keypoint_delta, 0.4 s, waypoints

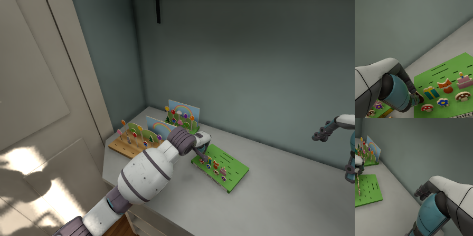R 444 361 305, 0 100 0, 13 0 99, 119, tips 21 -14 152, 30 130 154, 6 130 155. L 121 621 535, 10 98 16, -57 19 -80, 0, tips 22 -50 153, 25 -68 154, 9 -56 79. Base. Head 7 37. Camera 685, 0 61 79, 100 0 0

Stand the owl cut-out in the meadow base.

R500500500 L500501500t501498499i500503499m500500500 B500500500 E499500
